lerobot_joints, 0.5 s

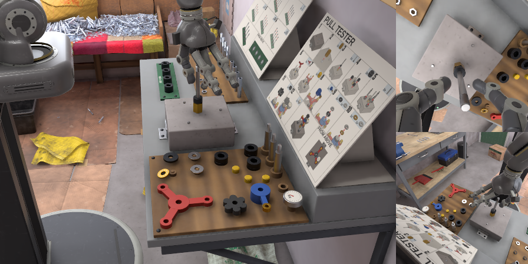R joints -8 18 -15 125 -8 39 49, 505 -53 169, 7 -7 -100, 39 -91 9, 36, tips 0 -31 176, 30 124 157, 0 29 178, -30 125 157. Torso joints 777. Camera 220 -1124 716, 22 81 -55, 97 -26 0
{"j1.pos": -7.7, "j2.pos": 17.8, "j3.pos": -14.6, "j4.pos": 125.0, "j5.pos": -8.1, "j6.pos": 38.9, "j7.pos": 49.0, "grip.pos": 24, "thumb_x.pos": 0.0, "thumb_y.pos": -31.0, "thumb_z.pos": 176.1, "index_x.pos": 30.3, "index_y.pos": 123.9, "index_z.pos": 157.2, "middle_x.pos": 0.0, "middle_y.pos": 28.7, "middle_z.pos": 178.1, "ring_x.pos": -30.3, "ring_y.pos": 124.9, "ring_z.pos": 156.8, "t1.pos": 776.8}

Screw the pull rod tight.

{"j1.pos": 9.0, "j2.pos": 18.5, "j3.pos": 0.5, "j4.pos": 126.2, "j5.pos": -6.1, "j6.pos": 34.7, "j7.pos": -5.0, "grip.pos": 24, "thumb_x.pos": 0.0, "thumb_y.pos": -31.9, "thumb_z.pos": 176.2, "index_x.pos": 30.3, "index_y.pos": 125.0, "index_z.pos": 157.2, "middle_x.pos": 0.0, "middle_y.pos": 28.8, "middle_z.pos": 178.1, "ring_x.pos": -30.3, "ring_y.pos": 124.2, "ring_z.pos": 157.2, "t1.pos": 776.8}
